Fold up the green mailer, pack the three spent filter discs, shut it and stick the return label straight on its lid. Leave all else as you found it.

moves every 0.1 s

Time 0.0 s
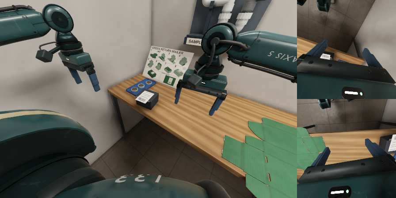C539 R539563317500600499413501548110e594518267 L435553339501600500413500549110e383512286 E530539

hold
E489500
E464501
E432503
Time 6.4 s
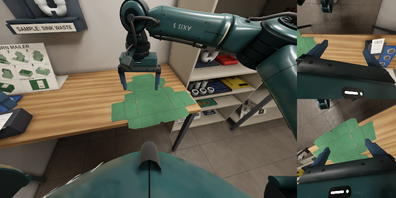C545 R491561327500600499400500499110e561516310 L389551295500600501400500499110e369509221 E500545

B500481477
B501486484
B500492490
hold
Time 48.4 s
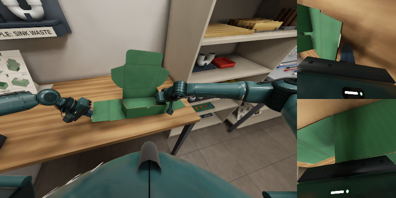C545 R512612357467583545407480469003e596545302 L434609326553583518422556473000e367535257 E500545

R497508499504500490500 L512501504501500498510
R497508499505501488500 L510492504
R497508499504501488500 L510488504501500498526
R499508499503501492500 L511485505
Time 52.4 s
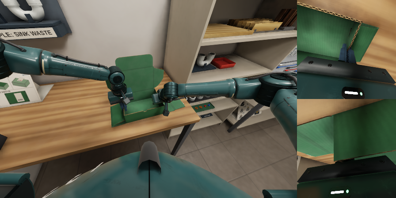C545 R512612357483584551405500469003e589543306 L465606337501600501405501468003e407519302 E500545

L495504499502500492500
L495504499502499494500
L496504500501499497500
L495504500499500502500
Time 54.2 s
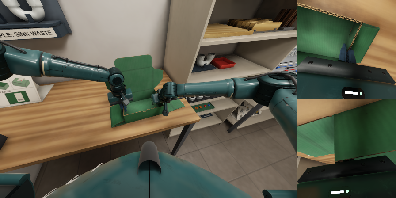C545 R511612357483585551405500469003e588543306 L465608337500600501405500468003e406520302 E500545

L493507499
hold
hold
L497503500499500500510
L501499501499500500515
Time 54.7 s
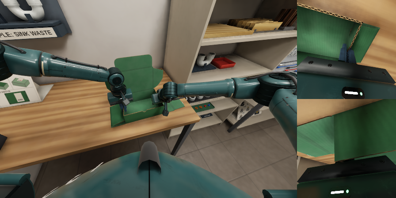C545 R511612357483585551405500469003e588543306 L465607337500600501405500468007e406520302 E500545

L504494502e505494501
L507486503500500499500
L504473503501500498500
L499463501501500496500
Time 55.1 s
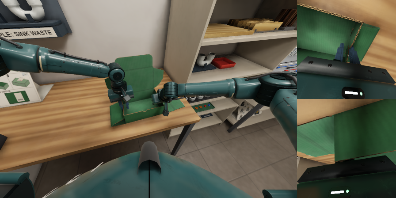C545 R512612357483585550405499469003e589543306 L467601338501600501405501468018e407517301 E500545

L492460498502500494500
L483465494503500491493e467489474
L471478490504500488500
L460491487504500486493
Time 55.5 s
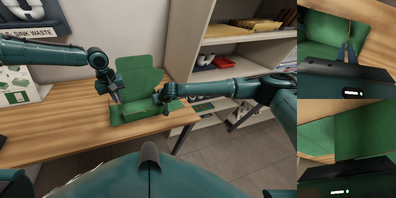C545 R511612357482585550405499469003e589543306 L459586335514599505406515468011e392513290 E500545

L454499485504500486500
L454499485504500486495
L454499485505500485500
L457499486504500486500
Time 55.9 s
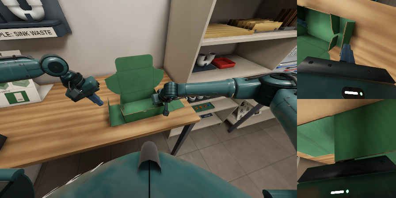C545 R512612357482585550405499468003e589543306 L440585329534593512412537470000e372524266 E500545

L472500491502500492500
L490501497501500497500
hold
hold
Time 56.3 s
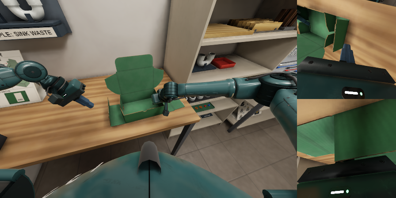C545 R512612357483585550405499469003e589543306 L433585326542590515415544471000e367529256 E500545

hold
hold
L500500502
hold
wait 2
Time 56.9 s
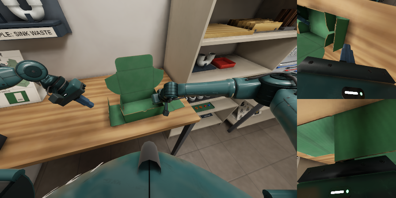C545 R512612357483585550405499469003e589543306 L433585326542590515415544471000e368529256 E500545

R501508500500500502500 L503520502501499496500
R501508500500500504500 L506538503502499492500e500507501
R501507500499500506500 L508546503503499490500
R501507500499500506500 L510542504504499490500
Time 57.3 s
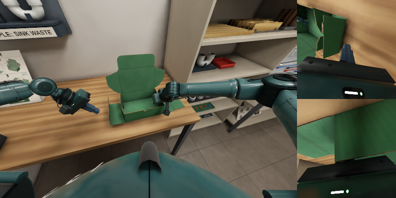C545 R512612357478584549405494468003e591543305 L436600327551584518421554472000e367532257 E500545

R501507500499500506500 L513536505503499491500e501514508
R501507500500500506500 L515528507503499492500
L516516507502500494500
R501507500501501502500 L516506506
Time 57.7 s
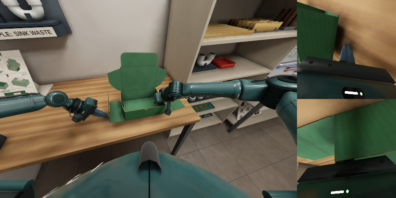C545 R512612357474584547406488469003e593544304 L442609330560578521427563474000e369536261 E500545

L515502506501500499500
L515501506501500499500
R500507499502500498500 L512497504
R500508499503500495500 L510493504
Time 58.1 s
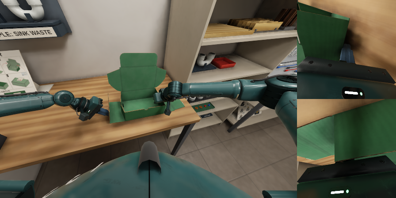C545 R512612357476584548405491469003e593544304 L448609332560577522428564474000e371536266 E500545

R500508499503500493500 L509490504
R500508499503500493500 L511488504
L513484505
R501509500501501497500 L515482505
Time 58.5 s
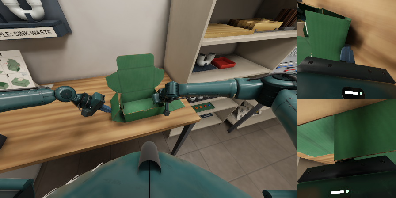C545 R512612357481584551405498468003e590543305 L452603333560577522428564474000e372534268 E500545

R501510500 L514481505
L512482505500500500535
L507488503
hold
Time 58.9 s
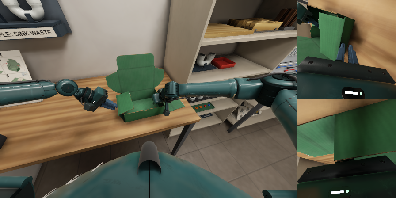C545 R512612357481584551405498468003e590543305 L456597335560577522427564474016e373532271 E500545

L500500501
hold
hold
L501501501
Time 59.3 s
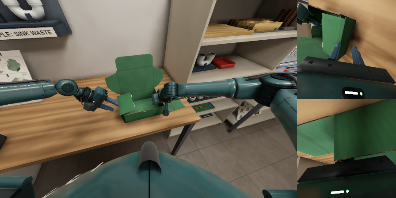C545 R512612357483584551405500468003e590543306 L456597335560577522428564475035e373532271 E500545

L505499502
L509496504e505494508
L512495505e506494510
L511496505499500500530e506495510
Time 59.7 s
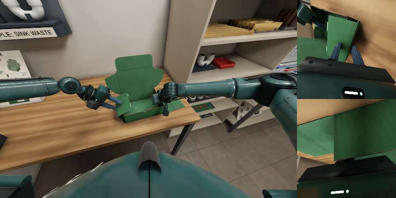C545 R512612357483584551405500469003e589543306 L459595336560577522428564475036e374530273 E500545

L507498503e503496505
hold
hold
hold
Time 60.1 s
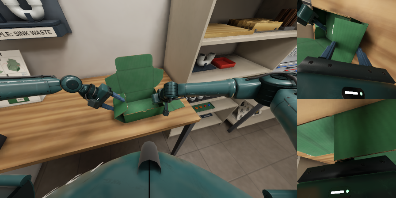C545 R512612357483584551405500469003e589543306 L460595336560577521428564474065e376529275 E500545

hold
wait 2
L513501506500500502500
L525502510498501505495
L527507510496501510500
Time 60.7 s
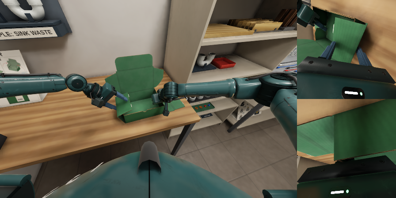C545 R512612357483584551405500469003e589543306 L465595338558579520425561474062e379527280 E500545

L520513508495501514491
L510517505495500517500
L507518503495500517491
L503520501494500517500e532487523
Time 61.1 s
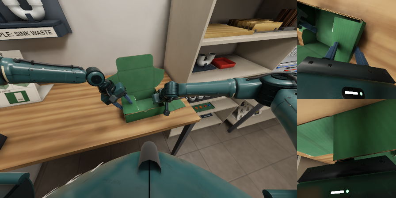C545 R513612358483584551405500468003e590543306 L469600340537592513413539470049e392521293 E500545

L501520500494500516490
L498518499494500516492e527498518
L497515498494500516490e523505516
L493512497494500517492
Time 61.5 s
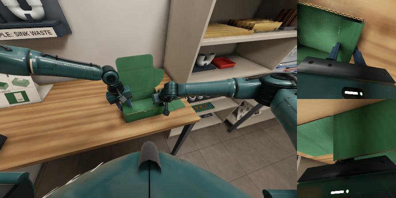C545 R512612357483584551405500469003e589543306 L468605339512599504406513468041e404518300 E500545

L491509497494500516500
L493505498496499511500
hold
hold
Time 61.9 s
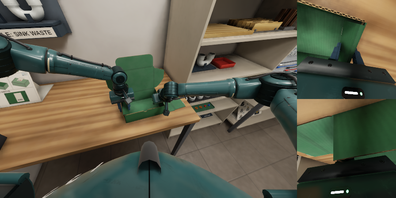C545 R512612357483585551405500469003e589543306 L466607338496600499406496467034e410518303 E500545

L499501501500500500466
hold
hold
hold
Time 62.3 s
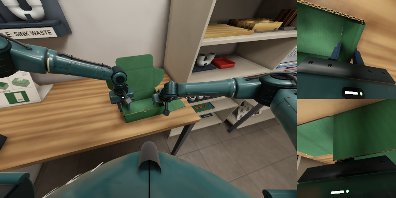C545 R512612357483585551405500469003e589543306 L466607338497600499406496467031e410518303 E500545

hold
hold
hold
L499502500500500499500
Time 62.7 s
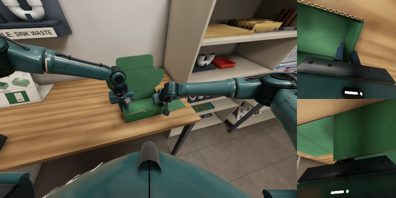C545 R512612357483585550405500468003e589543306 L465607338498600500405498468019e409518303 E500545

L498502500501500496500
L498502500501500494500
L499501500501499495500
L499501500500499497500
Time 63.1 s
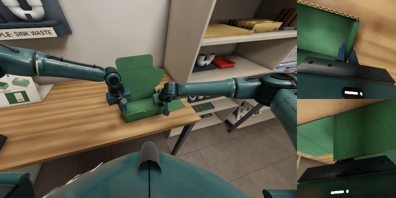C545 R512612357483585551405500468003e589543306 L465607338506600502405506468012e404519301 E500545

hold
L499502500499500503500
L498503500498500506500
L497507500498499505500
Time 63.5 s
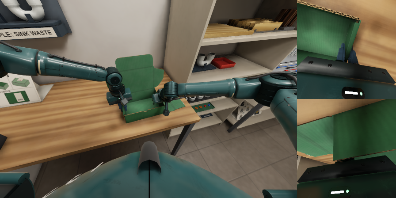C545 R512612357483585551405500468003e589543306 L464607338502600502405502469010e406518301 E500545

L498511500
L498516500
L498520500
L498519500499499500500
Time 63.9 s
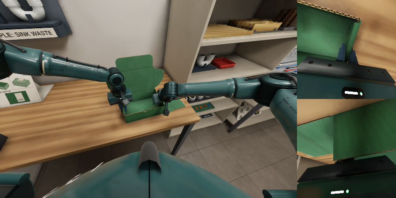C545 R512612358483585551405500469003e589543306 L464608338500600501405500469010e407519303 E500545

L498517500
L498508499e496509500
L498503499e494509499
L498501499
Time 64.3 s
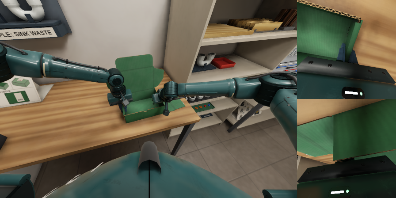C545 R512612357483585551405500468003e589543306 L464609338500600501405500468009e406521302 E500545

hold
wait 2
R499506499
R499503499501500501527 L498502500
hold
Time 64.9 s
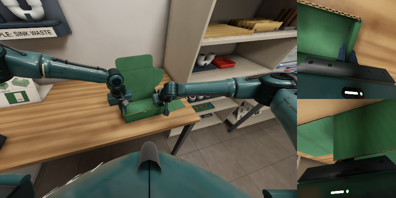C545 R512612357483585550405500468004e589543306 L464609338500600501405500468009e405521302 E500545

hold
L499502500
R500503499
hold
